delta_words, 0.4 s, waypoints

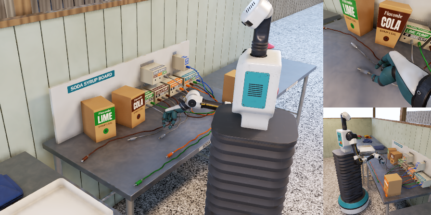R 42 996 1786, -25 88 -39, -81 2 58, 10, tips 15 29 124, 15 64 125, 6 44 74, -10 40 66, -21 39 60. Base. Camera 1053, 0 44 90, 100 -1 0

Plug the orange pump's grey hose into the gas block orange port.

R left 22 down 28 near 30 cw 2 open 1t500500500i500501500m500500500r500500500l500500500 B500500500
